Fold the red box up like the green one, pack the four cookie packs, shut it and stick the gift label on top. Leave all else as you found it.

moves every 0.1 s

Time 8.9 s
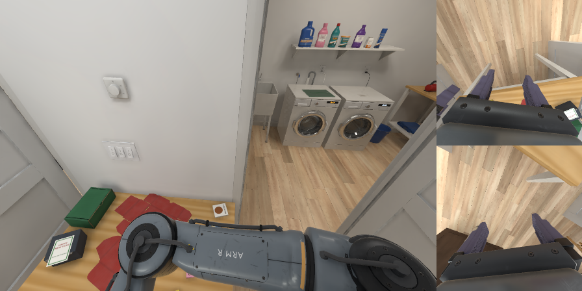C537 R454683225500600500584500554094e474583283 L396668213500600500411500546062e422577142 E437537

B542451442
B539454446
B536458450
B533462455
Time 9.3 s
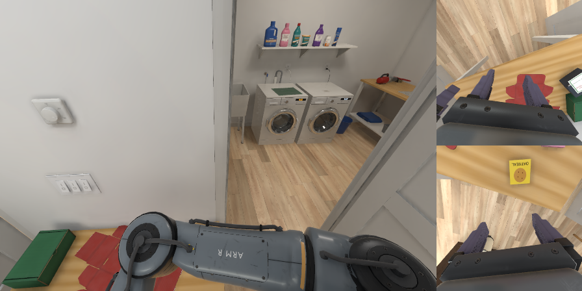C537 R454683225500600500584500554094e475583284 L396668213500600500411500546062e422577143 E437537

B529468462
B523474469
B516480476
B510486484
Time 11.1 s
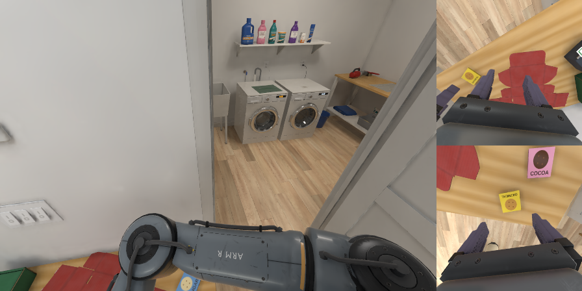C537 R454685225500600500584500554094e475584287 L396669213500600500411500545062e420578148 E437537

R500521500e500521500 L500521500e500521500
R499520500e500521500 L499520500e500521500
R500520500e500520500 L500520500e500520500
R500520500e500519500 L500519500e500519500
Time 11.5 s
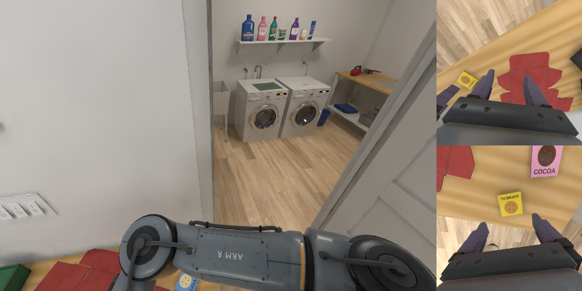C537 R454685225500600500584500554094e475584287 L396670213500600500411500545062e420578148 E437537

R500519500e500519500 L500519500e500519500
R500519500e500519500 L500519500e500520500
R500517500e500518500 L500518500e500519500
R500516500e500517500 L500517500e500517500
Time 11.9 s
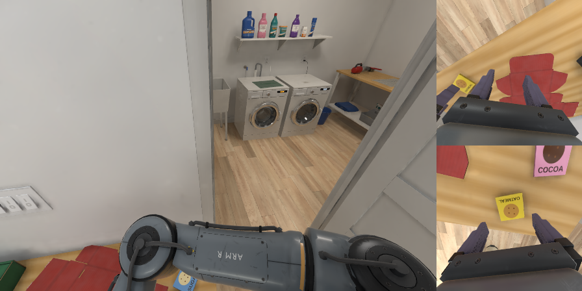C537 R454685225500600500584500554094e475584287 L396670213500600500411500546062e420579148 E437537

R500516500e500517500 L500516500e500516500
R500515500e500516500 L500515500e500515499
R500510500e500512501 L500510500e500513498
hold
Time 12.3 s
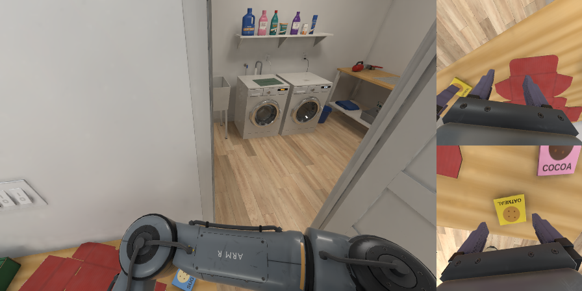C537 R454684225500600500584500554094e475584288 L396669213500600500411500546062e420578148 E437537

hold
hold
hold
hold
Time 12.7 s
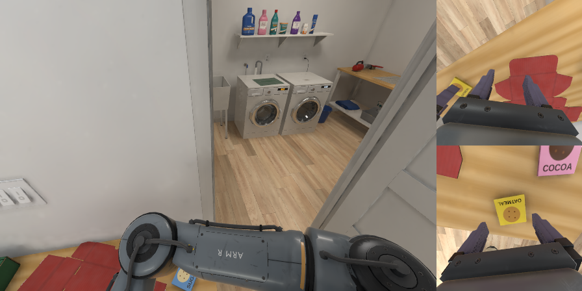C537 R454683225500600500584500554094e475583288 L396668213500600500411500546062e420578148 E437537

R500501500 E503501
E520505
E549513
E582522
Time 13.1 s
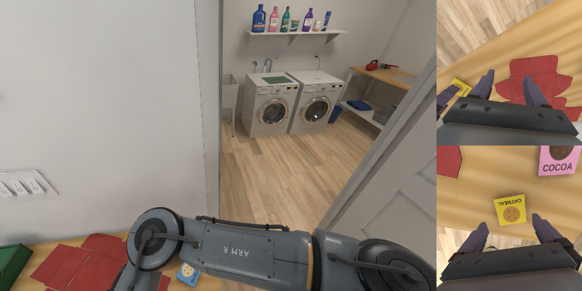C538 R454683229500600500588500547094e480583290 L395668222500600500415500552062e413577155 E442538

E612530
E634535
E644538
E642538
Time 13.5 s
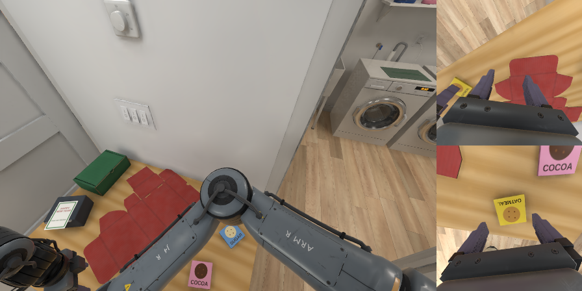C546 R460680256500600500600500496094e514580296 L406665280500600500453500588062e388574213 E472547

E628534
E603527
E570518
hold
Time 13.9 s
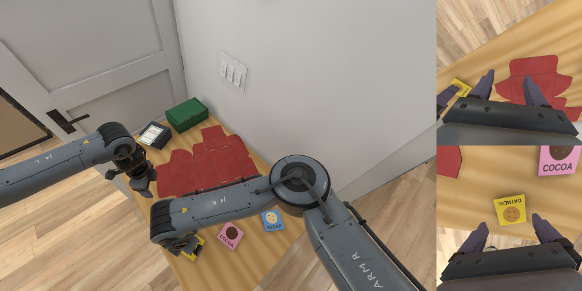C554 R477678276500600500586500449094e542578285 L440663323500600500501500600062e393572272 E500554

hold
hold
hold
hold
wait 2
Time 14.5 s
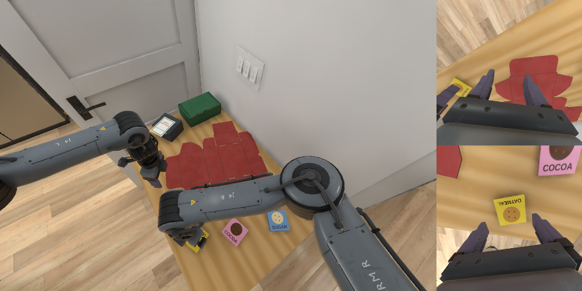C555 R479678277500600500583500444094e545578283 L445662326500600500506500600062e395572278 E504555

R504514502
R508528503500501500500
R506529502
R502523500
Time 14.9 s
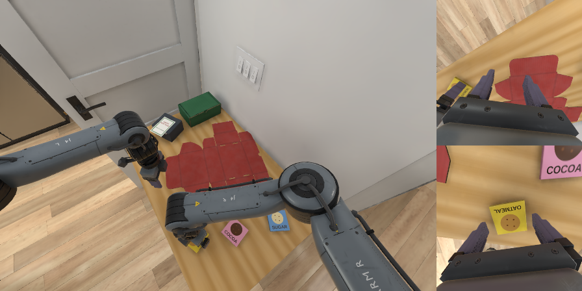C555 R481687278500600500583500444094e546583283 L445663326500600500506500600062e395572278 E504555

R499516500
R500511501500500500478
R500507500
hold
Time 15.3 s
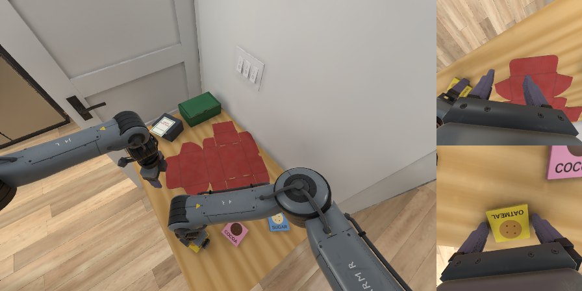C555 R481692278500600500583500444091e545587282 L445662326500600500506500600062e395572278 E504555

R500501500
hold
hold
R500500500
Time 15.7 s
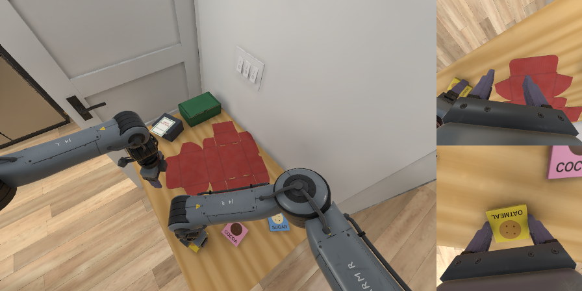C555 R481693278500600500583500444074e545587282 L445662326500600500506500600062e395572278 E504555

R500496500
R500491500
R500480500
R500473500
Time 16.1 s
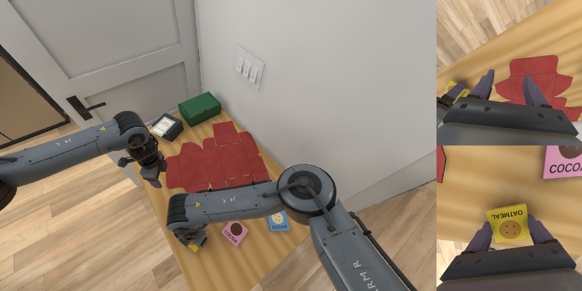C555 R481686278500600500583500444074e546584283 L445662326500600500506500600062e395572278 E504555

R500481501
R500494500
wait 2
L500500500
hold
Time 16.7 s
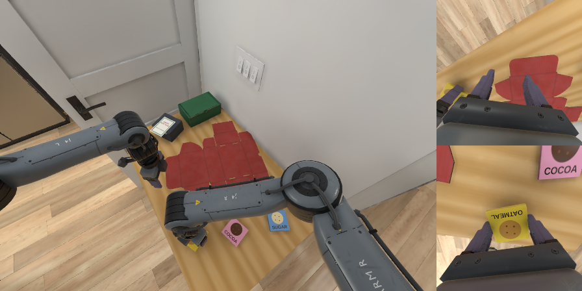C555 R481683278500600500583500444074e547582283 L445663326500600500506500600062e395572278 E504555

hold
R499500500
hold
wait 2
R516494502500501500500
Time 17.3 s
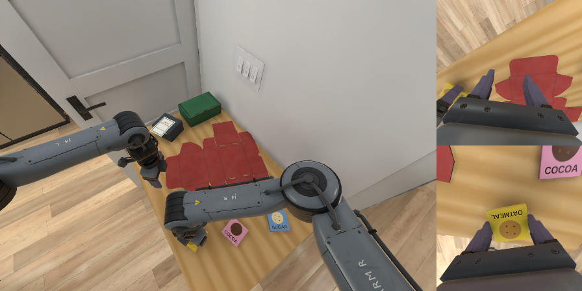C555 R481683278500600500583500444074e547582283 L445663326500600500506500600062e395572278 E504555

R533490504500503500500e532489506
R546492506500505500500e543488506
R551497506500506500500
R552500506500506500500
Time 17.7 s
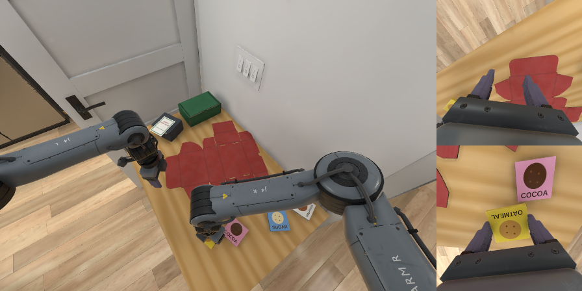C555 R499679281500600500579500438074e564576286 L445661326500600500506500600062e395571278 E504555

R550502507500505500500
R543508506
R532512504500501499500
R517516501
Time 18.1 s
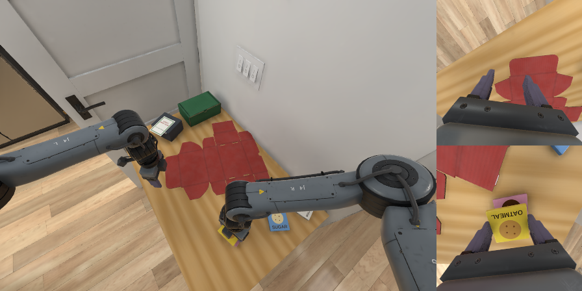C555 R518682283500600500576500435074e582577284 L445661326500600500506500600062e395571278 E504555

R504518501
R500515500e496506500
R500510500500500500519
R500505501
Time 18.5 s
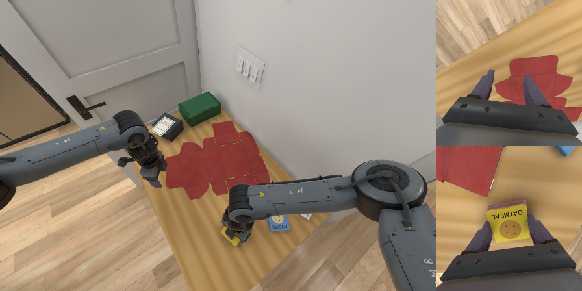C555 R519689284500600500575500434074e581581283 L445662326500600500506500600062e395572278 E504555

R500503500
hold
hold
hold
hold
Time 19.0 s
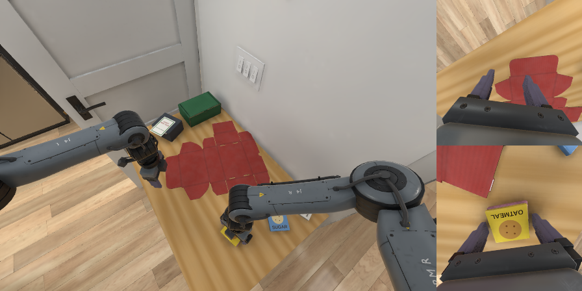C555 R519690284500600500575500434093e581581283 L445662326500600500506500600062e395572278 E504555

R500503500
R500507500500500500479
R500507499
R500504500
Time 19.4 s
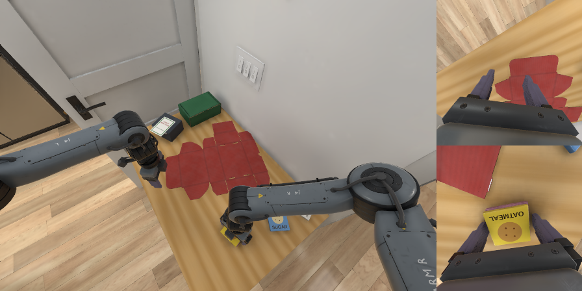C555 R519692283500600500575500434093e581583283 L445662326500600500506500600062e395572278 E504555

hold
hold
hold
hold
R500496500
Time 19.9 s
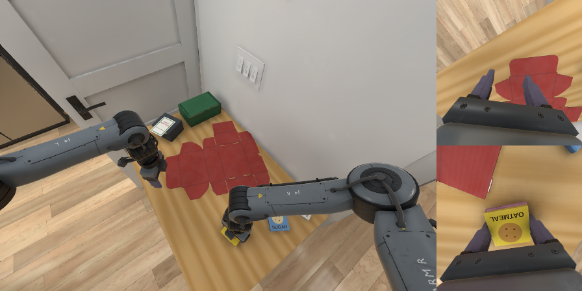C555 R519692284500600500575500434076e581583283 L445662326500600500506500600062e395572278 E504555

R500491500
R500480500
R500473500
R500480500
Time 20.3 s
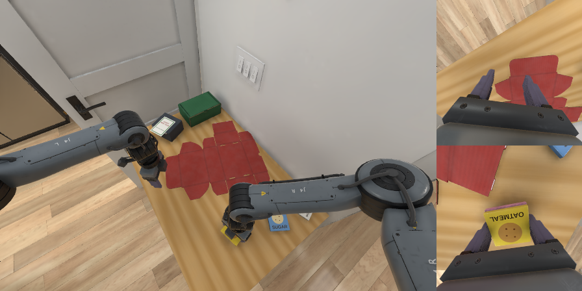C555 R519684284500600500575500434075e582578283 L445662326500600500506500600062e395572278 E504555

hold
hold
hold
hold
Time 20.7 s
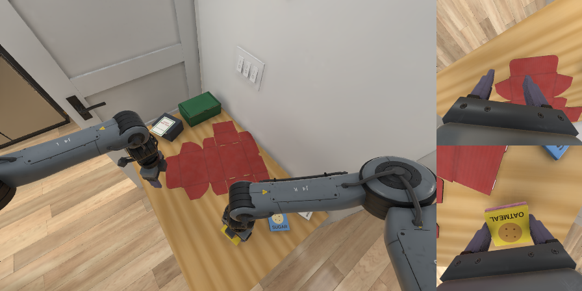C555 R519683283500600500575500434075e583577283 L445662326500600500506500600062e395572278 E504555

R519494505500510500500 L515504500500499500500e511494506
R539488510500522500500 L532509499501497500500
R554490513500533500500e550492482 L547512500502494500500e532494517
R558497513499541500500e551496477 L551514499502490500500e538498519
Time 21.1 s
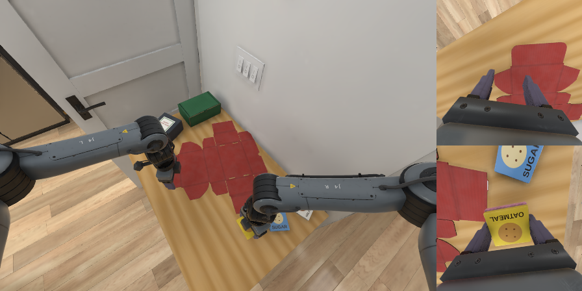C555 R536679288500600500545500411075e597575279 L460666326500600502499498600062e404570283 E504555

R558501513500540500500e548499474 L552514500503488501500
R557502513500533500500e543498473 L554515499503488501500
R551507511500518500500 L555514499504489500500
R540513510500506500500 L553514500503490500500
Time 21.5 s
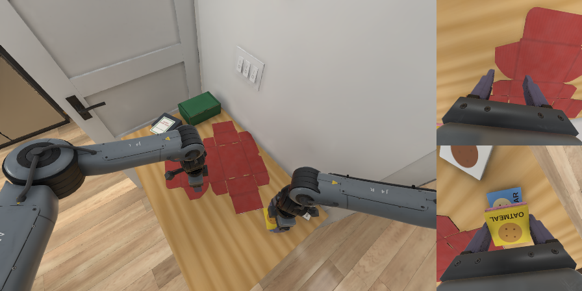C555 R560682294500600500507500400075e616574268 L484673326498600506481493598062e423575290 E504555

R521517505 L551514499502493500500
R506517501 L549514499
R499514500 L539515500
R499510500500499500512 L527514500
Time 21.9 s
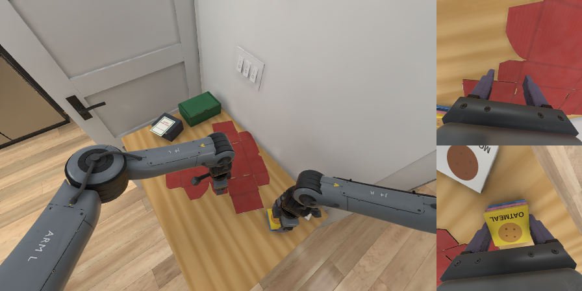C555 R563688295500600499507500400075e618578266 L503679326498600507477492597062e443581291 E504555

R499506500 L514508500
hold
hold
R500500500
